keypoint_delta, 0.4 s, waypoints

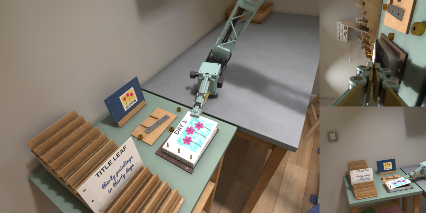R 101 519 545, -40 14 -91, 9 99 12, 1. Base. Camera 574, -5 66 75, 100 7 0

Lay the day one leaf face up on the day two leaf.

R500500500499485499501514502 B500500500
